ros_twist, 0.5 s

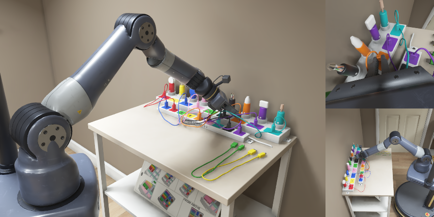R 735 201 58, 71 -30 -63, -39 -92 0, 11. Base. Camera 151 -653 481, 29 88 -37, 95 -31 0

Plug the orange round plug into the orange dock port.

twist: {linear: {x: -0.003, y: 0.000, z: -0.042}, angular: {x: 0.00, y: 0.00, z: 0.00}}
gripper: {position: 0.000}
cmd_vel: {linear: {x: 0.000, y: 0.000}, angular: {z: 0.000}}
